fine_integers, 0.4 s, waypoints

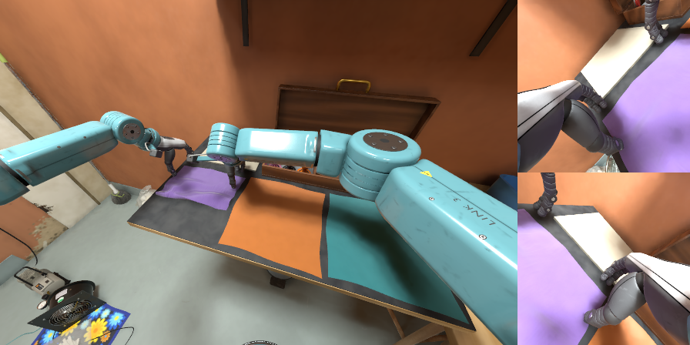R 603 49 24, -1 1 -100, 98 -20 -2, 65, tips 15 7 124, 21 86 126, 4 86 125. L 664 244 24, -1 0 -100, -89 46 1, 64, tips 15 -7 124, 21 -86 125, 4 -87 125. Base. Head -3 43. Camera 185 -4 426, 73 -4 -68, -5 -100 0
60251,4892,2388,-24178,-19808,78,6451,1476,689,12437,2125,8638,12552,381,8642,12497,66437,24397,2396,16204,-26783,-148,6425,1496,-726,12422,2083,-8640,12529,384,-8663,12527,0,0,0,-508,7499

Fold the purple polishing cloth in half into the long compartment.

59524,5034,1582,-24179,-19806,80,6415,1521,667,12396,2055,8592,12534,375,8649,12492,66104,24497,1573,16197,-26784,-150,6398,1504,-710,12464,2115,-8572,12562,373,-8595,12557,2,5,-1,-509,7475
